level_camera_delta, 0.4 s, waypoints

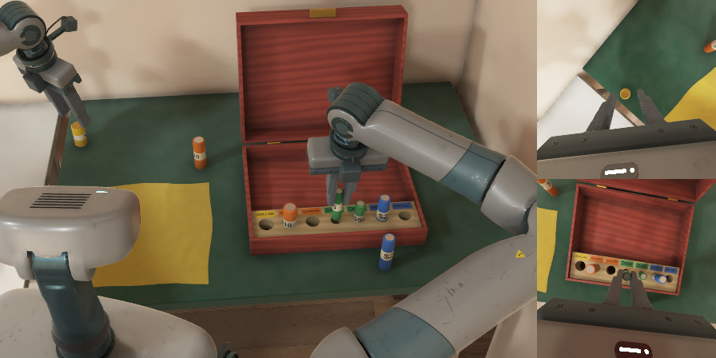R 125 942 928, -2 97 25, 100 0 9, 17. L -411 959 1187, 15 97 21, 81 0 -58, 51. Base. Camera 1044, 0 70 72, 100 0 0

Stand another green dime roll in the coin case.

R500505501500500500483 L500500500500500500500
